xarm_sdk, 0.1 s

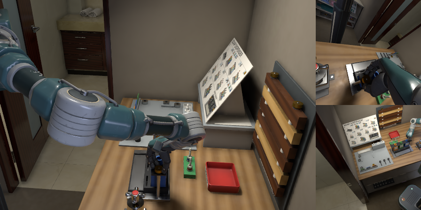R 453 -353 141, 0 -1 -100, -26 96 -1, 23, tips 11 27 124, 24 66 125, 6 64 124, -10 40 63, -21 39 56. Base. Camera 125 -987 750, 40 79 -47, 90 -44 2
arm.set_servo_cartesian([453.3, -353.1, 140.8, -179.7, 0.0, -164.7])
arm.set_gripper_position(205)
arm.move_thumb(11.2, 27.0, 123.9)
arm.move_index(23.8, 66.4, 124.8)
arm.move_middle(5.6, 63.9, 124.1)
arm.move_ring(-9.9, 39.7, 62.8)
arm.move_little(-21.5, 38.8, 56.3)
base.move(0.0, 0.0, 0.0)

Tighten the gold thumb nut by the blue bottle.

arm.set_servo_cartesian([453.5, -352.1, 140.4, -179.8, 0.2, -164.2])
arm.set_gripper_position(240)
arm.move_thumb(13.2, 25.1, 123.9)
arm.move_index(23.8, 70.4, 125.3)
arm.move_middle(5.5, 67.3, 124.0)
arm.move_ring(-10.0, 39.9, 63.0)
arm.move_little(-21.1, 38.7, 56.3)
base.move(0.0, 0.1, 0.0)
